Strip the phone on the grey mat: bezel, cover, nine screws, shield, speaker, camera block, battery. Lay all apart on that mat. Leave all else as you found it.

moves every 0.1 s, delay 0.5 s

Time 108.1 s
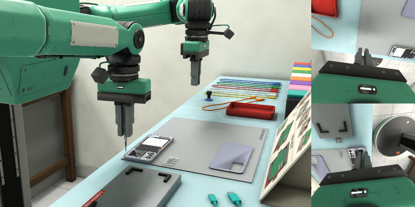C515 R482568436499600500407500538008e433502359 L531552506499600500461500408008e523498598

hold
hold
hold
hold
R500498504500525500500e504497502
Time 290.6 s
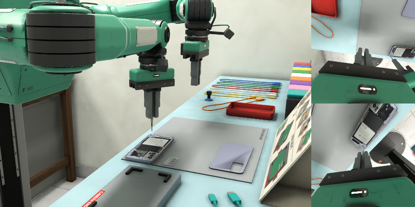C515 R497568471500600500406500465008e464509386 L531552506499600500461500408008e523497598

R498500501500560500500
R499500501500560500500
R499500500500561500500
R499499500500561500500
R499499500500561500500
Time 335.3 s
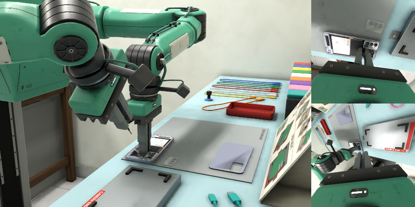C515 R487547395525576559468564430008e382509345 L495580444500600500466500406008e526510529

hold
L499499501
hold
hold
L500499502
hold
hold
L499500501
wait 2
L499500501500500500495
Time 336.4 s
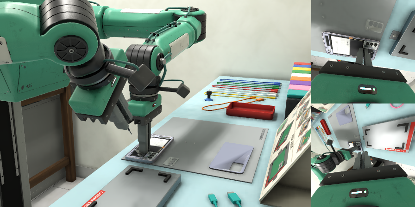C515 R487547394525576559468564430008e382509345 L495580444500600500466500406004e526510529

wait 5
L499498501
L499496501
L500495501
L500494501
hold
hold
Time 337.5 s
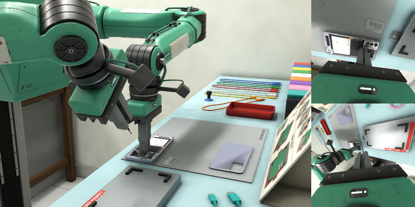C515 R487547394525576559468564430008e382509345 L495580444500600501466501406001e526510529

hold
hold
hold
hold
L499500501
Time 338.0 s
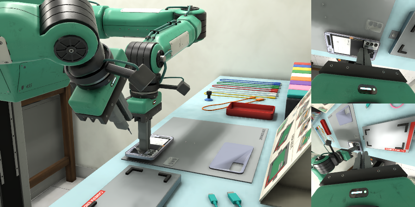C515 R487547394525576559468564430008e382509345 L495579444500600501466500406001e526509529

L499501501
L499502501
L500502501
L500502501499500500514
L500500502499500500508e500499500
Le500498500
hold
L499500501
hold
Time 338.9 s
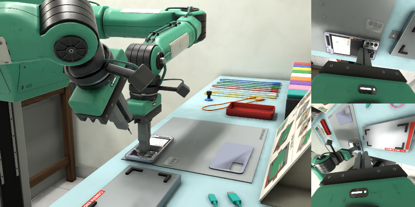C515 R487547394525576559468564430008e382509345 L495580444500600501466500406001e526510529

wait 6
L498494502
L495490503
L487492506
L480498509
L485500508
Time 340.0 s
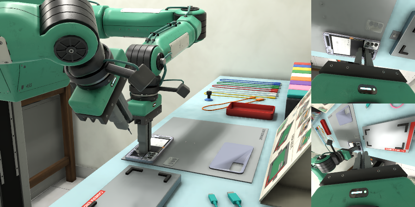C515 R487547394525576559468564430008e382509345 L495580444500600500466500406009e526509530

hold
hold
hold
hold
L499499501
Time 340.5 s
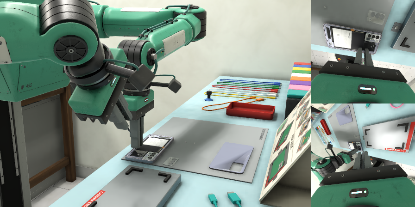C515 R487547394525576559468564430008e382509345 L490578446500600500465500406009e527508530

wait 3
L499503501
L499506500
L499506500
L500503501
hold
hold
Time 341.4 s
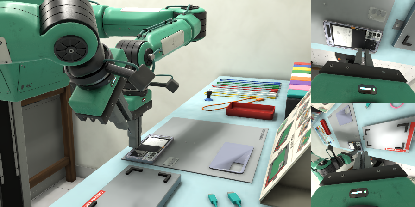C515 R487547394525576559468564430008e382509345 L489578446500600500466500406009e527508530

hold
L500500501500500500492
hold
L499500501
L499500501
hold
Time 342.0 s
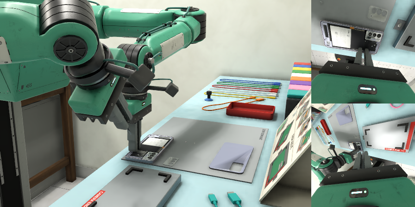C515 R487547394525576559468564430008e382509345 L489580446500600500466500406008e526510529

hold
L499499501
L499497501
L499496501
hold
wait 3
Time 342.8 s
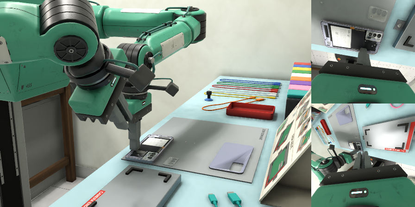C515 R487547395525576559468564430008e382509345 L489580446500600500466500406000e526509529

L500500501500500500514
L500500501500500500509
hold
hold
hold
hold
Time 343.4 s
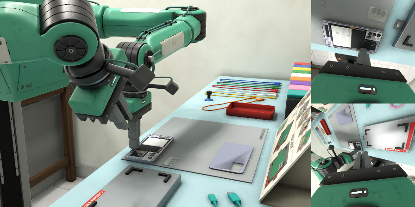C515 R487547394525576559468564430008e382509345 L489579446500600500466500406000e526509529

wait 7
L499500502
L499502502
L500503502
hold
L500500501
hold
hold
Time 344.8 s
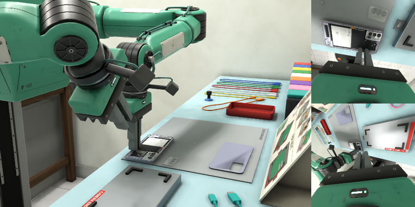C515 R487547394525576559468564430008e382509345 L489579446500600500466500406008e526509529

L500500501500500500492
hold
hold
hold
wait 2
L499500501500500500508
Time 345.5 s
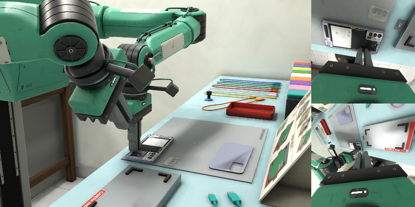C515 R487547395525576559468564430008e382509345 L489580446500600500466500406001e526510529

hold
hold
hold
hold
hold
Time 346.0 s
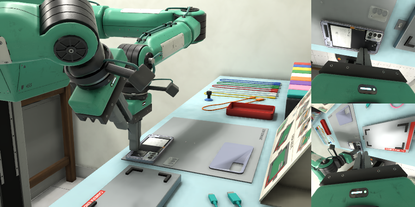C515 R487547395525576559468564430008e382509345 L489580446499600500466500406001e526510529

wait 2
L501496502e500494499
L505492502e501493503
L514490504
L524492507
L534496509
L539499510
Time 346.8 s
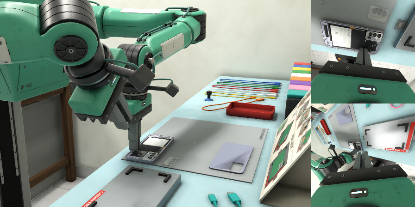C515 R487547394525576559468564430008e382509345 L489580446500600500466500406002e526510529

L540500511
L540500511
L540501510e503500515
L538502510e503500513
L530507508e502502509
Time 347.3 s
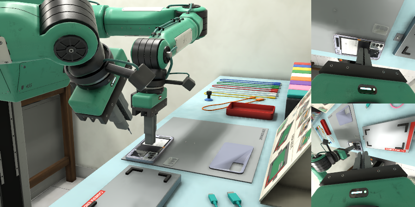C515 R487547395525576559468564430008e382509345 L498577449499600500466500406002e528507535

L520512506
L509510503
L502506501
hold
hold
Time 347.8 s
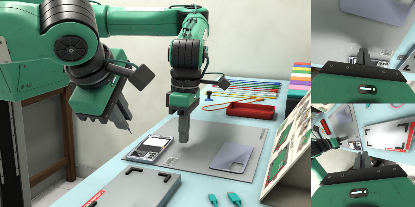C515 R487547394525576559468564430008e382509345 L521578454499600500466500406002e530507544

L500499501
hold
L500499501500500500514
L499499501500500500506
L499499501
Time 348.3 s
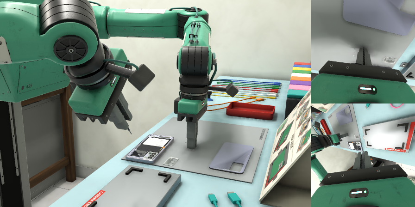C515 R487547394525576559468564430008e382509345 L524582455499600500466500406002e530510546

hold
hold
hold
hold
hold
hold
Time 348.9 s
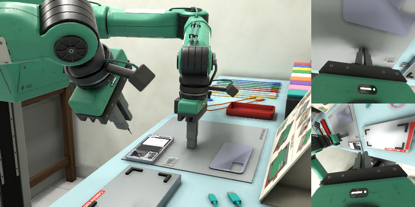C515 R487547394525576559468564430008e382509345 L524582455499600500466500406006e530510545

hold
L500499502499500499503
hold
L499496501500500500500
L498490500
L489485496
L474483490
L461486484
L455492481
L454497480e492498468
L454499480
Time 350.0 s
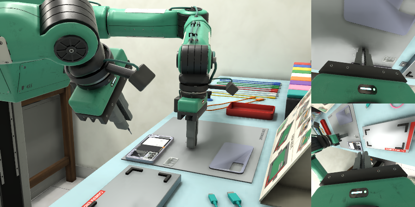C515 R487547395525576559468564430008e382509345 L524581455500600500466500406008e530509546

L456499481
L458501483
L465503486
L473504490
L484503494
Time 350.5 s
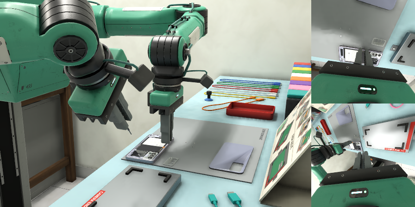C515 R487547394525576559468564430008e382510345 L506576446500600500466500406008e528506535

L493502498
hold
hold
hold
hold
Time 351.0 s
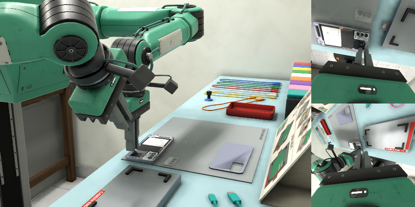C515 R487547394525576559468564430008e382510345 L487577437500600500466500406008e523508521

hold
hold
L501503501
L501507501
L501507501
L500505501
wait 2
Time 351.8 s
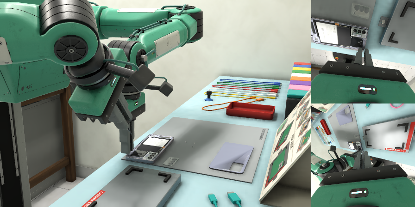C515 R487547394525576559468564430008e382510345 L485578436500600500465500406008e523508520

L500500501500500500503
L500500501500500500503
L499500501500500500495
hold
hold
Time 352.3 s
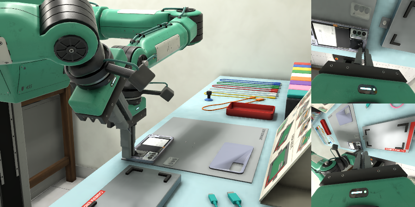C515 R487547395525576559468564430008e382510345 L486580436500600500466500406008e523510520

hold
L500498502
L500496502
L500496501
L499497501
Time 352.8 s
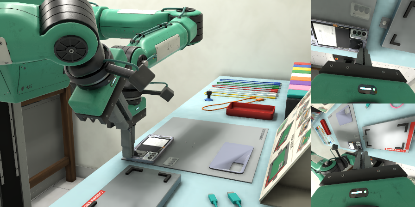C515 R487547394525576559468564430008e382510345 L486580436500600500466500406002e523510520

hold
hold
hold
L500499501499500500507
Le500497500
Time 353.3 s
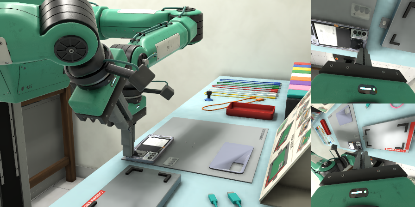C515 R487547394525576559468564430008e382510345 L486579436500600500466500406002e523510520

L500499501500500500500
L499499501
hold
hold
hold
hold
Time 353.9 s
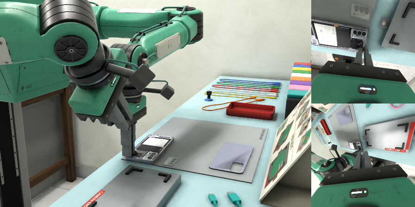C515 R487546394525576559468564430008e382510345 L486579436500600500466500406008e523509520

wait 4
L500500502
L500501502
L499502502
L499502501
hold
L500500501
hold
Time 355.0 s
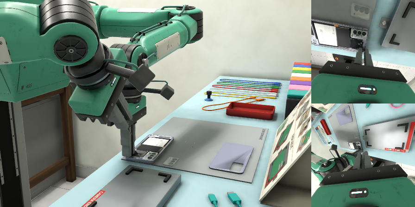C515 R487547394525576559468564430008e382509345 L486580437500600500466500406008e523509520

hold
L500499501
hold
L500498501
L499498501
L499499500
L499501501500500500503
L499501501500500500503
L500500501500500500503
L499500501500500500496
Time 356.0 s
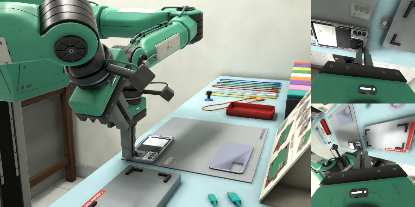C515 R487547394525576559468564430008e382509345 L486580437500600500465500406008e523509520

hold
hold
hold
hold
L500500501500500500497
